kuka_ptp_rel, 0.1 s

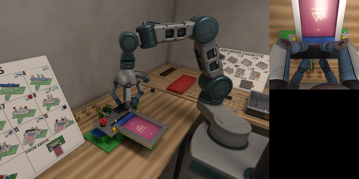R joints 46 -90 20 88 0 73 0, 468 159 168, 0 0 -100, 73 69 0, 43, tips 0 -32 157, 31 0 158, 0 31 158, -31 0 157. Torso joints 585. Base. Camera 78 683 551, 50 -75 -44, -82 -57 5

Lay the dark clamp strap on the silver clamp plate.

PTP_REL {A1 -0.23, A2 -0.04, A3 0.90, A4 0.35, A5 0.05, A6 -1.24, A7 0.22}
GRIP(28.9)
